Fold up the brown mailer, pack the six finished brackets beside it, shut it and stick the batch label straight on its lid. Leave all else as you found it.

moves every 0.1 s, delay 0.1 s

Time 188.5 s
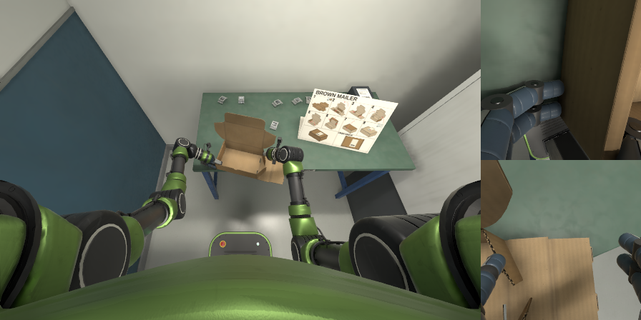C562 R551702364529587540594482471116t500433646i512566646m488566646e555655250 L468724363540592503589462474004t500515643i512495642m488495640e440646287 E500562

R501509500 L503511497499500500500
R502508500 L503511497499500500500
R502507499500500498500 L503511497499500500500
R502507498 L503511497499500500500
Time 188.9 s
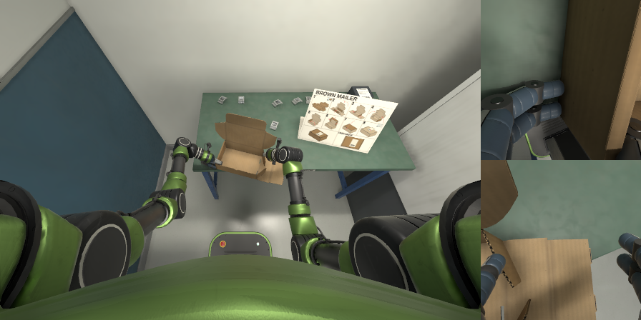C562 R551704364529587540594482472116t500433645i512566646m488566646e555655251 L468725363539592502589463474004t500515644i512495642m488495640e440646288 E500562

R501508497499500497500 L503511497499499501500
R501509496 L503511497499499500500
R501510496
R501510496
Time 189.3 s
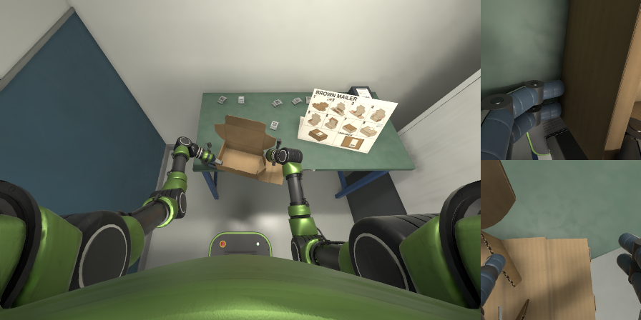C562 R552705364530586541594481472116t500433645i512566646m488566646e555655251 L468725363537593501590464474004t500515643i512495642m488495640e440646288 E500562

R501510496498501497500
hold
R501509499
Rt500501501
